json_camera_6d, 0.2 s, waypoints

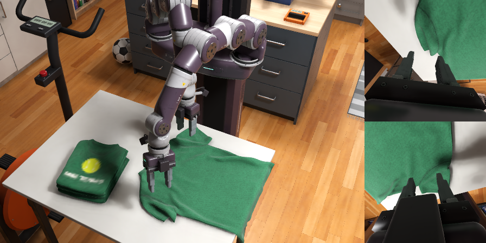R 16 29 1518, 2 81 58, -74 -38 55, 50. L -75 211 1316, 0 90 43, 90 -19 40, 50. Base. Camera 1984, -1 -72 -69
{"right": {"position": [0.016, 0.029, 1.518], "rotation": [-0.670, 0.445, -0.594, -0.742, -0.377, 0.554], "gripper": 0.050}, "left": {"position": [-0.075, 0.211, 1.316], "rotation": [-0.441, -0.384, 0.811, 0.897, -0.185, 0.401], "gripper": 0.050}, "base": [0.000, 0.000, 0.000]}

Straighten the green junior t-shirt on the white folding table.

{"right": {"position": [0.005, 0.017, 1.529], "rotation": [-0.691, 0.458, -0.559, -0.723, -0.421, 0.548], "gripper": 0.050}, "left": {"position": [-0.091, 0.202, 1.323], "rotation": [-0.298, -0.400, 0.867, 0.955, -0.127, 0.269], "gripper": 0.050}, "base": [0.000, 0.000, 0.000]}
